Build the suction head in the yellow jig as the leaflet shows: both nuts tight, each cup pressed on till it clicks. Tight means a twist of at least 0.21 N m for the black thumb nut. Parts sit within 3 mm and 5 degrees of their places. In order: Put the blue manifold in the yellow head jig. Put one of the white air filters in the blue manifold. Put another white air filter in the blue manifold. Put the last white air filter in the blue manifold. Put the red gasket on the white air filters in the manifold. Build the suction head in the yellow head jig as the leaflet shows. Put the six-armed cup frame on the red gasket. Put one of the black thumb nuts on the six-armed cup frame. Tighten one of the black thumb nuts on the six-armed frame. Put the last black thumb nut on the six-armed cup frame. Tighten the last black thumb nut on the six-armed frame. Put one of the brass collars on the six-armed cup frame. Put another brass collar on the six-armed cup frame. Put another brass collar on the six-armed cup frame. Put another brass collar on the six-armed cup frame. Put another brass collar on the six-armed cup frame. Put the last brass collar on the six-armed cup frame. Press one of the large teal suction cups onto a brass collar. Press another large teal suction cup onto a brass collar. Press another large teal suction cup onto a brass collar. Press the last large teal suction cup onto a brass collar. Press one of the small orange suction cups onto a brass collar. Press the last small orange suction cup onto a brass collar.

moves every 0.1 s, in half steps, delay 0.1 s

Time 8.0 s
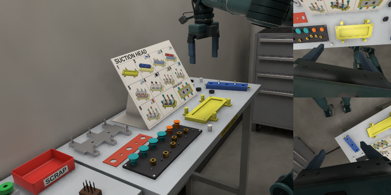C521 R626541552500600500421500439110e681515594 L545563487500600500579500562110e569517416

hold
B500501501
B501504502
B502508504
B503512505
B503515507
B504518509
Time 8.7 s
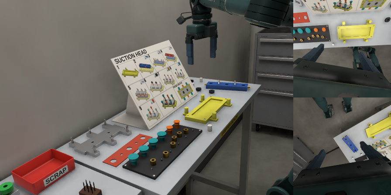C521 R623541550500600500421500438110e677515592 L542563484500600500578500563110e567516414

B505522511
B505525513
B506528514
B507530515
B507532516
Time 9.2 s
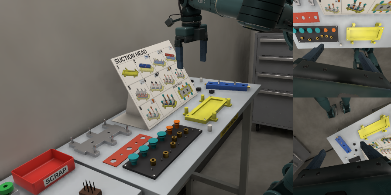C521 R608541542500600500424500435110e661515586 L531563472500600500575500566110e559517403

B507534517
B507536518
B508537518
B508538519
B508538519
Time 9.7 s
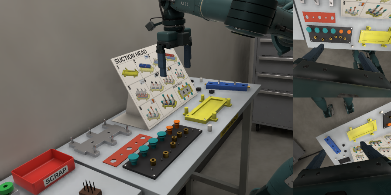C521 R587541527500600500428500430110e637515575 L514563453500600500570500571110e547517386

B508537519
B508537518
B508537518
B507535518
B507534517
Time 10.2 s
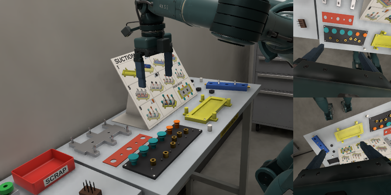C521 R565541511500600500434500425110e611515562 L498563431500600500565500576110e535517366

B507532516
B506529515
B506527513
B505524512
B505521511
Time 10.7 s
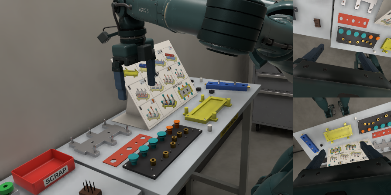C521 R548541495500600500438500421110e591515550 L486564412500600500560500580110e527517350

B504517509
B503514507
B502511505
B502507503
hold
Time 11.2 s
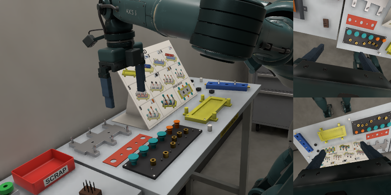C521 R540541487500600500441500419110e581515542 L480564402500600500558500582110e523517341

hold
hold
hold
hold
hold
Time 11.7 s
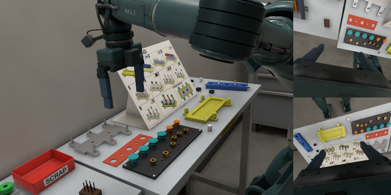C521 R539541487500600500441500419110e580515542 L479563401500600500558500582110e523516340

hold
R506508511500500500460e513494512
R515520524500498500460e531488527
R527534545500496500464e554482544
R537546561500496500500e573482554
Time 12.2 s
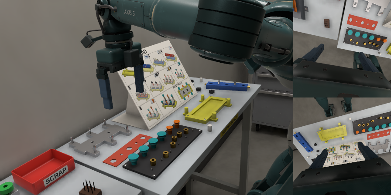C521 R541544490500600500442500419091e583514545 L479564401500600500558500582110e523517340

R544554567500496500500e582486555
R544556569500496500500e579506552
R545556571500496500500
R544558573499496498500
R543558572499496498500
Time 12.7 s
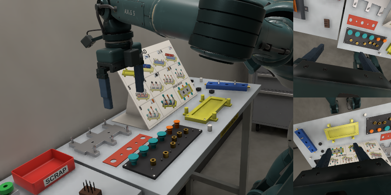C521 R553559509500600500445500416069e604515560 L479563401500600500558500582110e523517340

R545556571500496500500
R545556571500494500500
R544558573e581530517
R543556572502496499500e581528513
R543556572502496499500e582530508
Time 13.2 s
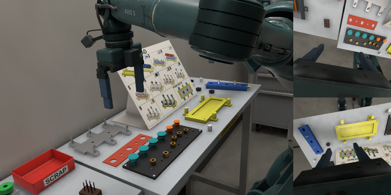C521 R565576530500600499449500414069e626526569 L479563401500600500558500582110e523517340

R544556569500496500500e577534502
R545556571500496500500e578532497
R543556572500496500500e574526494
R543556572502496499500
R545558571502494499500
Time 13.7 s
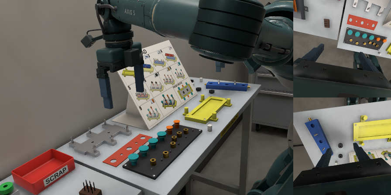C521 R577591549500600499453499412069e648535569 L479563401500600500558500582110e523517340

R543556572
R543552572500496500500
R541548566500496500500
R531534550
R521520533502498499500
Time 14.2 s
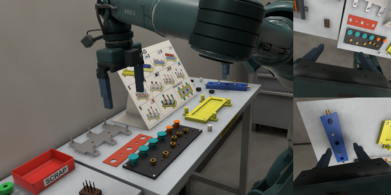C521 R589606568500600499456499410069e662538566 L479563401500600500558500582110e523517340

R509508514
R501502504
hold
hold
R499514498
R499530496
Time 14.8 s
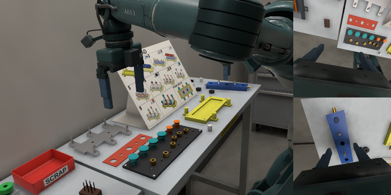C521 R591608571501600500457500410069e664538565 L479563401500600500558500582110e523517340

R499540498
R500542500
R500538500
R500530500
R500518500
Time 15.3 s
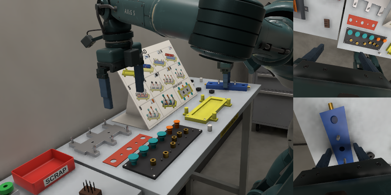C521 R591618571501600500457500410069e662541565 L479563401500600500558500582110e523516340

hold
hold
R500498500498500501473
hold
R500500500
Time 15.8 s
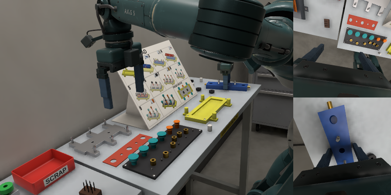C521 R591620571501600499457500410061e661541566 L479563401500600500558500582110e523516340

hold
hold
hold
R499486496500502500500
R495470491500506500500
R487464481503516501500
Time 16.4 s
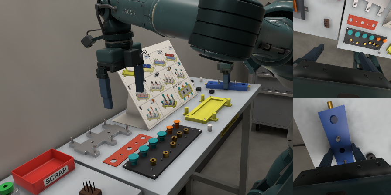C521 R591618570501600499456499410056e662541565 L479563401500600500558500582110e523517340

R479466467502526499500
R473472456500532500500
R470476453498536501500e476494509
R472482453500536500500
R473484455500536500500
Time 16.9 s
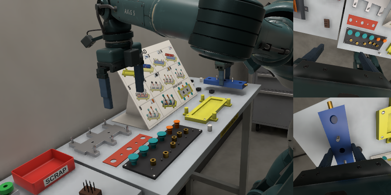C521 R584611560501600499432500426056e658540567 L479563401500600500558500582110e523517340

R472488453500538500500
R471492451500538500500
R471496451500536500500
R472496453498536501500
R473496455498536501500
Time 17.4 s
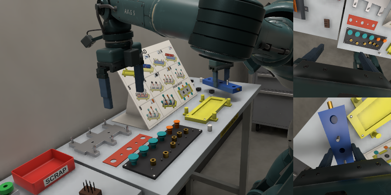C521 R577609547501600500411501455056e648541569 L479563401500600500558500582110e523517340

R472496453500536500500
R472498453500538500500
R471498451500538500500e449502501
R472496453500536500500
R472496453500536500500
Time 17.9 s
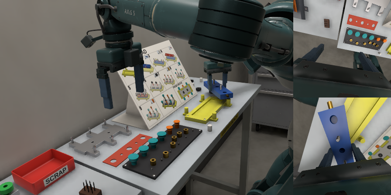C521 R569609534501600499401501489056e635543570 L479563401500600500558500582110e523517340

R472496453500538500500
R472496453500538500500
R472498453500538500500
R472498453500536500500
R471500451499536503500
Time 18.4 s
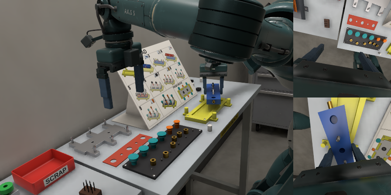C521 R561609521501600500403501525056e620546568 L479563401500600500558500582110e523517340

R472504453499538503500
R473510455500536500500
R474512458500532500500
R483514470500522500500
R492514484500512500500
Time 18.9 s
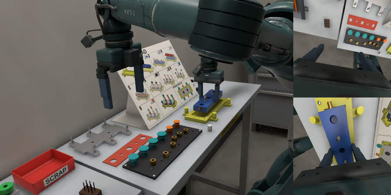C521 R554612508500600500417500555056e607551563 L479564401500600500558500582110e523517340

hold
R499500498
R500498500500500500500
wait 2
R500500500500502500500
R500502500
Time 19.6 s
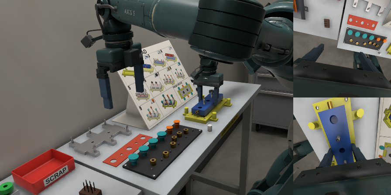C521 R553614507500600500419500558056e604553561 L479563401500600500558500582110e523517340

R500504500
R500506500
R500506500
R500506500
R500506500
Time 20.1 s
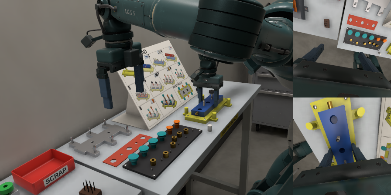C521 R553616507500600500419500559056e605554561 L479563401500600500558500582110e523517340

R500504500
R500502500
hold
hold
R500502500501500497515
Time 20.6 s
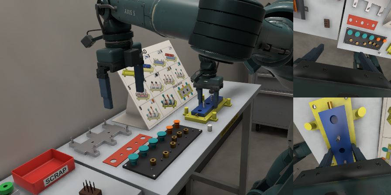C521 R553618507500600499419500559056e605554561 L479563401500600500558500582110e523517340

R500502500501500497513
hold
hold
R500498500
R500484500
R501466502500500500460
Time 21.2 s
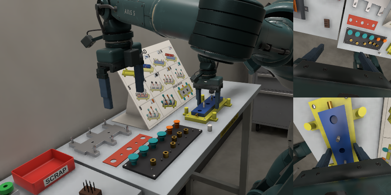C521 R553618507501600500419501559069e604554561 L479563401500600500558500582110e523517340

R505450513500498500500
R510442528500492500500
R515450554500486500500
R522462579500478500500
R527474592500474500500e580470526
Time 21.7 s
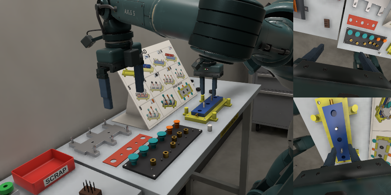C521 R555605514501600500416500554033e610547565 L479564401500600500558500582110e523517340

R529482596500474500500e580474520
R528490600500474500500e579484514
R526496601500472500500e571488508
R522500602500470500500
R516500603500470500500
